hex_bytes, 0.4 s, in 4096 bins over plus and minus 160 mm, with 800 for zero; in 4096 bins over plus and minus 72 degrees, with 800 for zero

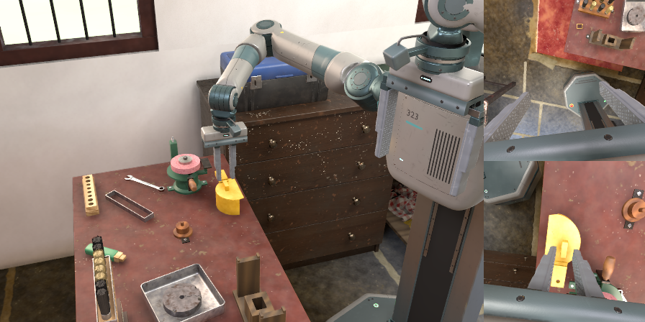R -59 863 1319, 0 100 0, -96 0 -28, 31. L 269 426 672, 0 100 0, -61 0 79, 128. Base. Camera 972, -1 52 85, 100 1 0

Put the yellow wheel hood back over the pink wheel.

7F77F893480180180FC2C800800800800800800000800800800
